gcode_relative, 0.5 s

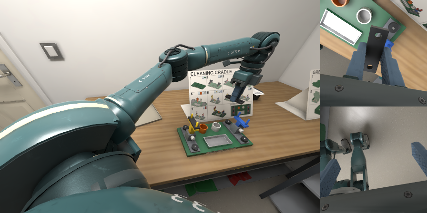R 329 -318 321, 0 0 -100, 0 -100 0, 110. L 597 153 214, -2 -1 -100, 99 -15 -2, 23. Base. Head 49 37. Camera 86 66 467, 52 61 -60, 76 -65 0

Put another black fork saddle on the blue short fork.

T2 G91 G1 X22.0 Y-53.8 Z-53.7 A0.1 B-0.1 C-19.2 S16.4
